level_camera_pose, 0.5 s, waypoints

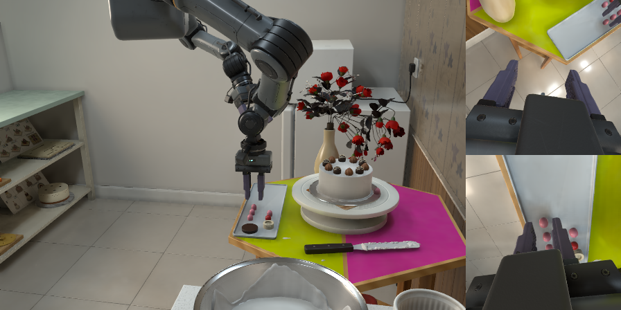R 44 507 1099, 0 100 -4, 98 -1 -20, 26. L 75 370 1377, 35 78 -51, -82 0 -57, 70. Base. Camera 553, -1 33 94, 100 3 0
R511627525500600496598499480026 L519593594535578449418500443070 B500500500

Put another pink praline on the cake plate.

R511633524499600496598500480023
